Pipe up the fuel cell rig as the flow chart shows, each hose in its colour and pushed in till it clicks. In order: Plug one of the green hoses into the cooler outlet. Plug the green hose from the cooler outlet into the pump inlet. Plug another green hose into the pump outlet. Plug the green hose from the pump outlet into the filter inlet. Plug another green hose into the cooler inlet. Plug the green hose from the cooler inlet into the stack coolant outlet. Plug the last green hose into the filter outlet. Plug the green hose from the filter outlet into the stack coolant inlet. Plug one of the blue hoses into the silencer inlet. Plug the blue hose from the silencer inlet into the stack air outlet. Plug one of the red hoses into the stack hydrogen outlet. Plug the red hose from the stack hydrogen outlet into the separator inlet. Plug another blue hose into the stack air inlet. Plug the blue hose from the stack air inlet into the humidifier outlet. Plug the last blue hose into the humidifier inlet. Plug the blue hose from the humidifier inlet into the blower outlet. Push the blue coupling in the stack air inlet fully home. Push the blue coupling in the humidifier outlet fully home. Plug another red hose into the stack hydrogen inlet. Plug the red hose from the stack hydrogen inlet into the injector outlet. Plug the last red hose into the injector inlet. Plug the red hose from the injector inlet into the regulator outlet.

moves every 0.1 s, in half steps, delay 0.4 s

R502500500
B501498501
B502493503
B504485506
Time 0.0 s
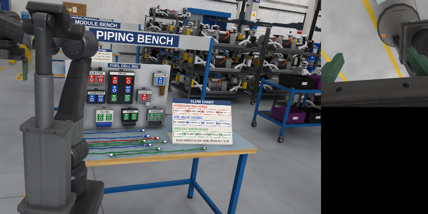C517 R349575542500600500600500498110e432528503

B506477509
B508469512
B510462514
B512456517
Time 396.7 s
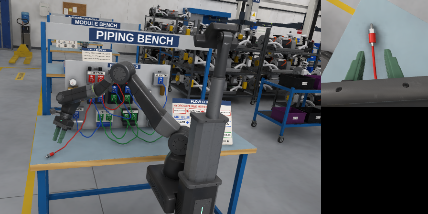C517 R378672595477592468418500558033e462565582

R492504483516504488500
R492508477520504487500
R493512479520504487500
R495520482513504489500
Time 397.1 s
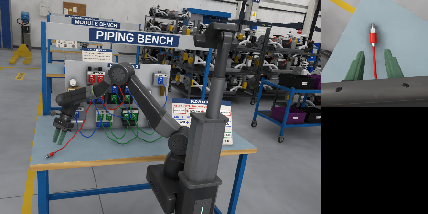C517 R378672595479593470419500558033e461565581

R496524486509502492500
R497516495
hold
hold
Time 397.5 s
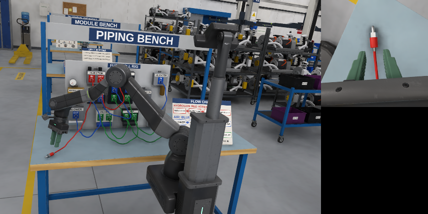C517 R376675590487598483420500560029e458568574

hold
R502518494499502502500
R500536492497504503500
R498538491
R499524496
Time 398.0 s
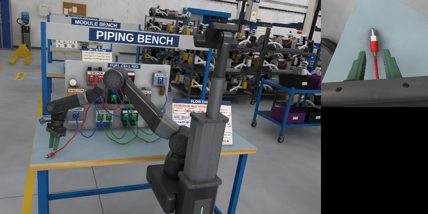C517 R375678590489598484420500560029e456569573

R499516496
R501508498
hold
R502500501
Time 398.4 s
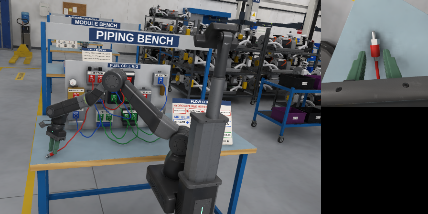C517 R375684588487598483421500562029e454573573

R502500501499500502471
hold
hold
hold
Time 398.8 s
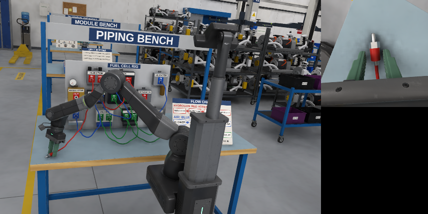C517 R375686588487598483421500562029e453573573

hold
hold
hold
hold
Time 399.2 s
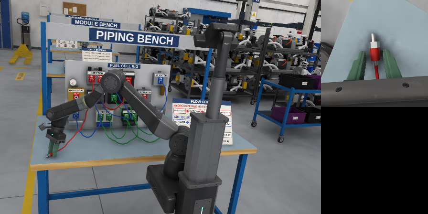C517 R375686588486598483421500562023e454573574

R502470501500506500500
R501444502500514500500
R502436507500524500500
R502448513500534500500
R500454521500538500500
R500454529498538499500
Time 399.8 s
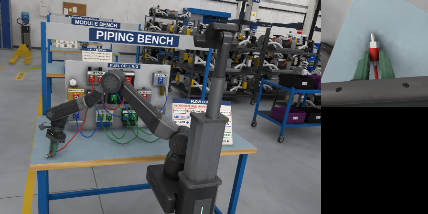C517 R374682589486598483423500564015e456570573

R498452535496538499500
R499450541496538501500
R499450546498538501500
R499452548498536501500
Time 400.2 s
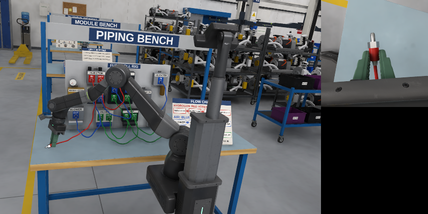C517 R374672592482598487441500581016e460565574

R499452548497536503500
R500452550497538503500
R501452548497538503500
R501454548497538503500
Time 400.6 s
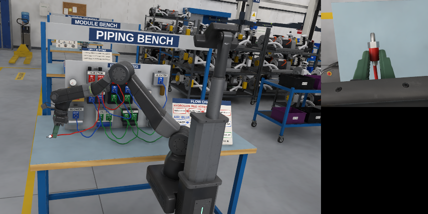C517 R374662601479597490466502594016e464562577

R503456549497538503500
R504456551497538503500
R506456552497538503500
R506456552497536503500
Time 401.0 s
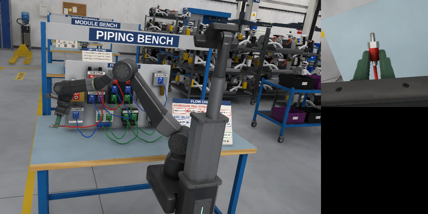C517 R373652612474596494493504600016e467559581

R506458552499536504500
R508460552499538504500
R510462551498538506500
R512464551498538506500
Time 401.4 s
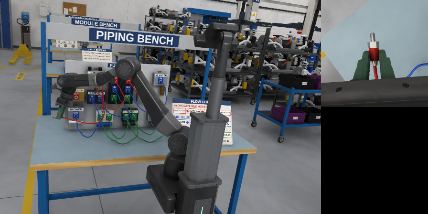C517 R373643623471596499521507597016e470557584

R512466551498538506500
R514466554501538504500
R517468557501538504500
R519470556500536506500
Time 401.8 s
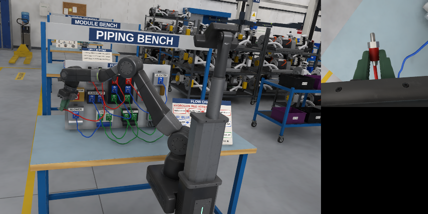C517 R375635634469595506547510588016e472556587

R521474556500536506500
R522478552500538506500
R524492546501538504500
R529504537503536505500
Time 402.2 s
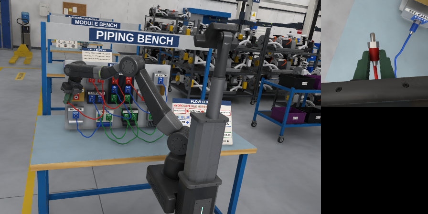C517 R377628646469594515569512571016e474555590

R526518526503532505500
R522522517503528505500
R513520520501518502500
R504510524499510502500
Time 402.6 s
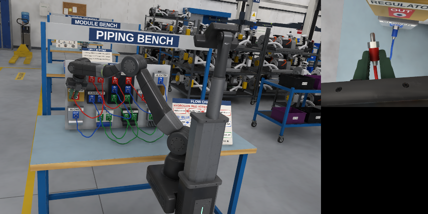C517 R382626657470593523586515550016e475555592

R501504517
hold
hold
hold
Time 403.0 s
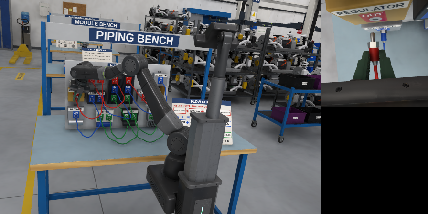C517 R385630662472591530592517534016e475556593

hold
R502498501
hold
hold
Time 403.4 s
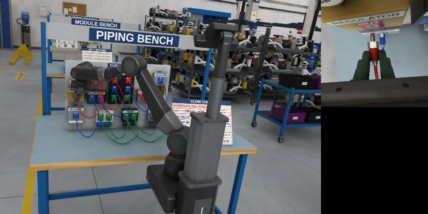C517 R385631663472591530593517533016e475556594

R501498504502502501500
R499498512504502501500
R498500514504502501500
R498498514
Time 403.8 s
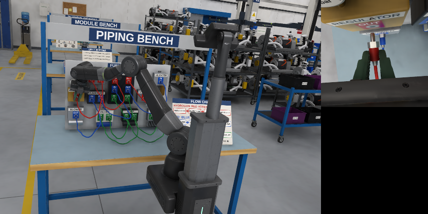C517 R385631664472591530593517533016e475556594

R499496512
R496496515
R496496515
hold
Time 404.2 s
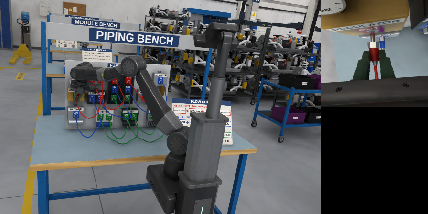C517 R384631666472591532593517532016e474558595

hold
R500496506503498503500
R502496499
R502494499
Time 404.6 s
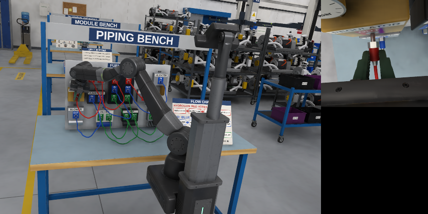C517 R384631666473592530593517532015e473559596

R502492501504502501500
R501494498
R499498496
R501500498
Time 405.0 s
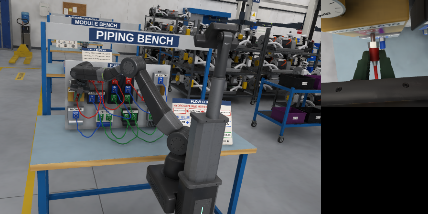C517 R384631666472591531593517533015e474558595

R501502498
R502502499
R502504499
R504502501
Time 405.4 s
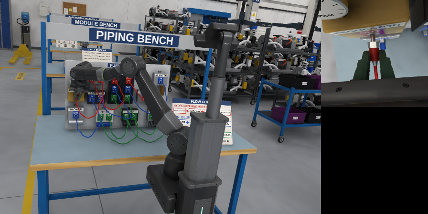C517 R384630666472591532593517532015e473558595

R506502502
R505498504
R507496504
hold
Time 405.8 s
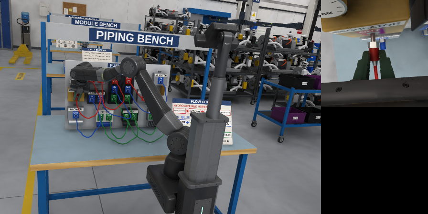C517 R384631666472590532593517532015e473558595

R504494501
R502494501
R500494500
R498498506
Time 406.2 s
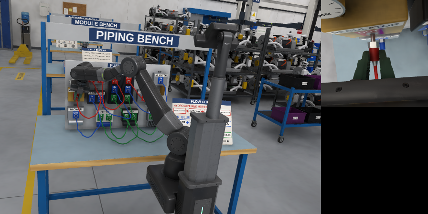C517 R384631666472591532593517533015e474557595

R497500510
R500500508
R500500506
hold
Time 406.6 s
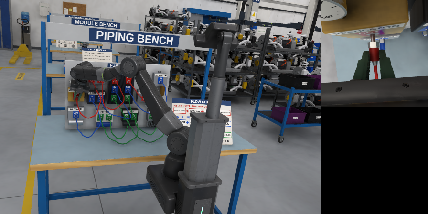C517 R384630667472591532593517532015e473558595

hold
R500500508502500501500
R496500515
R493500523
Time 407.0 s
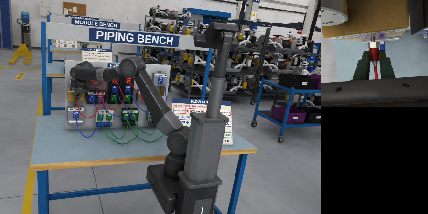C517 R383631668472591532593517532015e473559596

R492500529503500503500
R492502527
hold
hold
hold
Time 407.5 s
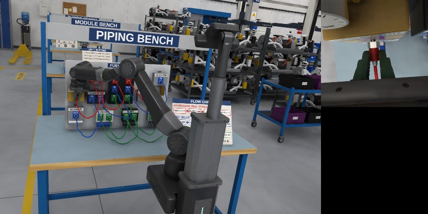C517 R383630669473591532593517532016e471561597

R498500508501500502500
R503500497499500502500
R504500495
R505500497500500500500
hold
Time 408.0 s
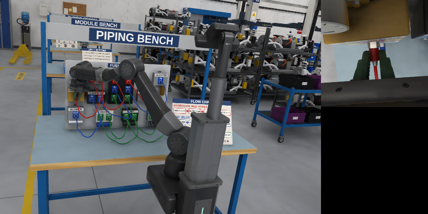C517 R383630670473591532593517532015e472561597

hold
R502500501
R501500502500500500515
R501500504
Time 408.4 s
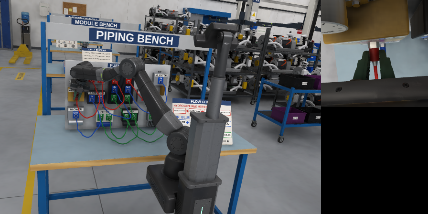C517 R383630670472591531593517533015e472560597

hold
hold
hold
hold
hold
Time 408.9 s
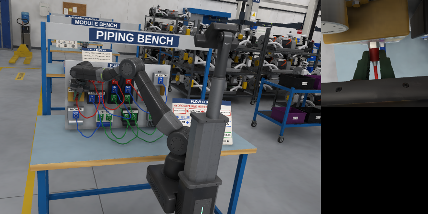C517 R383631670472591531593517533030e472560597

R505474489500500500540
R504450478502500499540
R482440468506502495540
R457446463509502492540
R434448460513502491540
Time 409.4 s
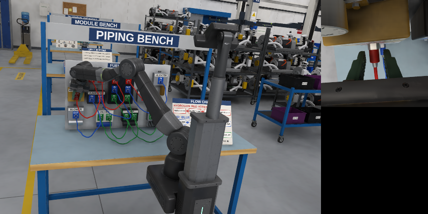C517 R383631670472591531593517533030e472560597

R433440458515504490540
R453428455515504492538
R481418457514502494500
R523412465514500496500
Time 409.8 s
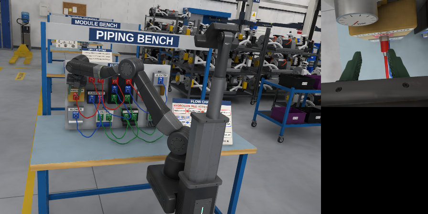C517 R376619663476590536594512533067e467563592

R558418473511498499500
R585434479508498500500
R598452484508498502500
R604474486506498502500
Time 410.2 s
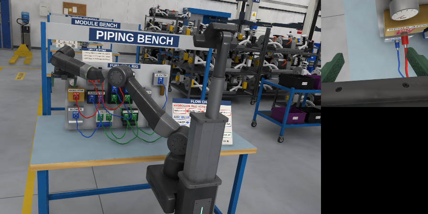C517 R368604655482587546595503531110e461567587

R609488490506500500500
R609494490504500499500
R609494490504500499500
R610494492
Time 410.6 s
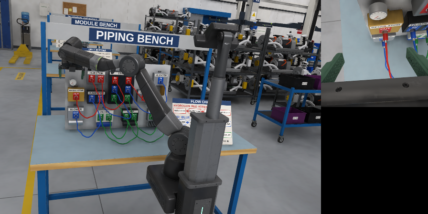C517 R386591651481584551594501533110e482547580

R610494492502500501500
R610494492
R609494490
R605494491501500498500
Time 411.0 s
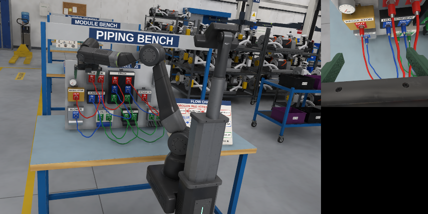C517 R408590649481582554594500533110e504535575

R596494492
R576496495502500501500
R556496495
R530498498
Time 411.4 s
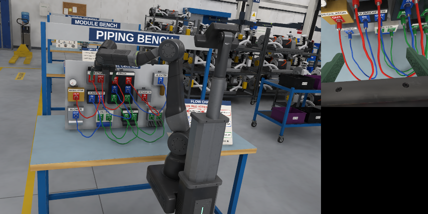C517 R431589647480581555594500534110e524529569

R513500499
hold
hold
hold
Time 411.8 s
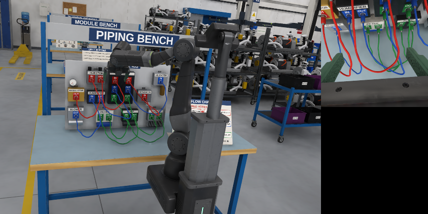C517 R446588646479580556594500534110e535528565

hold
R499500502
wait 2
R502498501
hold
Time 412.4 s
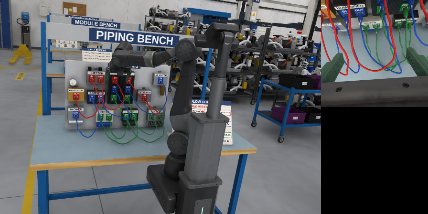C517 R446589646480581556594500534110e535528565

hold
hold
hold
hold
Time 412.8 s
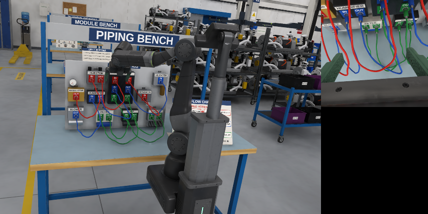C517 R446589646480581556594500534110e535528566

hold
hold
hold
hold
